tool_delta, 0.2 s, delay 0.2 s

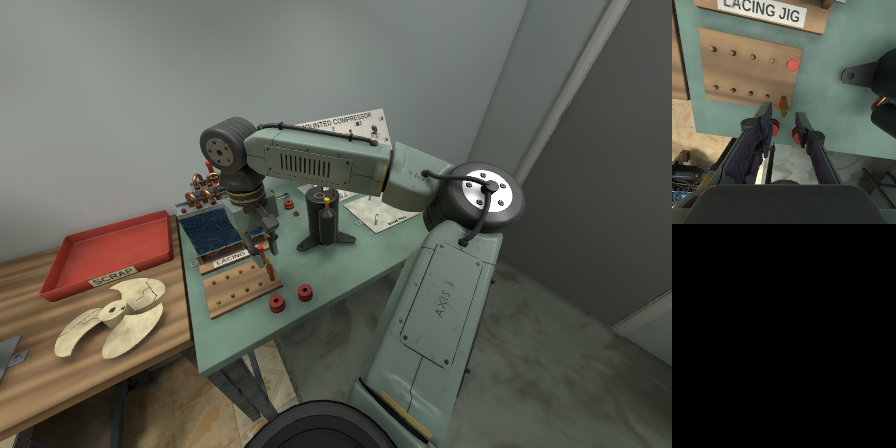R -162 371 356, 1 100 1, 74 -1 67, 30. Base. Head -9 39. Camera 483, 0 63 78, 100 0 0

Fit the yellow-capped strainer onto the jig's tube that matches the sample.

R500500518501500500500 B500500500
